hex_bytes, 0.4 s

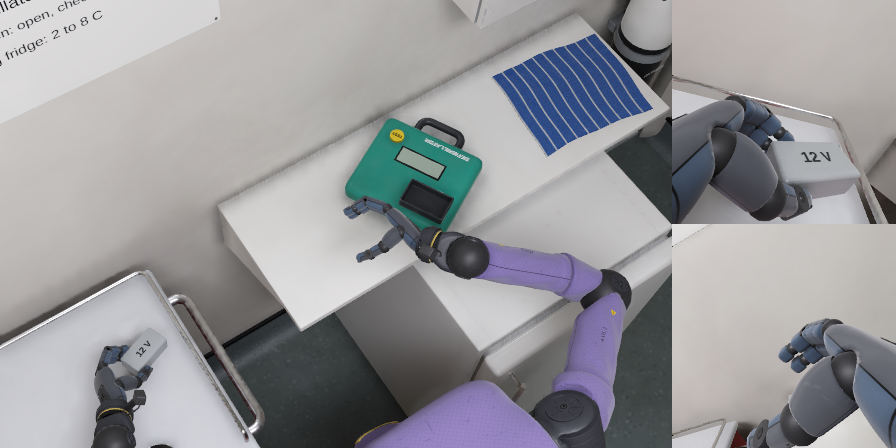R 87 1487 768, -91 39 -16, -22 -12 97, 70, tips 17 -3 106, 26 83 106, 7 83 106. L -329 1698 598, 44 58 68, 83 1 -55, 41, tips 16 -10 106, 26 -66 107, 7 -67 107. Camera 2676, 3 88 47, 100 -3 0

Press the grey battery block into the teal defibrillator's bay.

66188EA41A306DC69B26E800800800800800800800800800B0F9BE9B06B38168F1B2F8187837CD8008557DA80082D7F4
